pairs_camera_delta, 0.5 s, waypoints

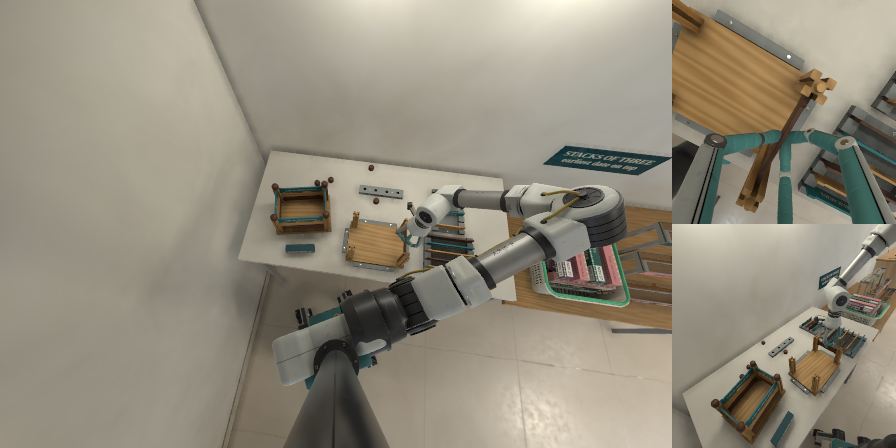R 297 68 1068, -2 38 92, 99 16 -4, 1, tips 0 -9 199, 4 4 198, -4 4 199. Base. Camera 1134, 0 -38 -92

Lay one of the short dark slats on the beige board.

position x=+1 y=+25 z=+62 rotation rx=+0.2 ry=+0.1 rz=+0.0 grip=+13 thumb thumb_x=+0 thumb_y=+17 thumb_z=-7 index index_x=-18 index_y=-12 index_z=-9 middle middle_x=+17 middle_y=-14 middle_z=-10 | base forward=+0 left=+0 turn_left=+0.0
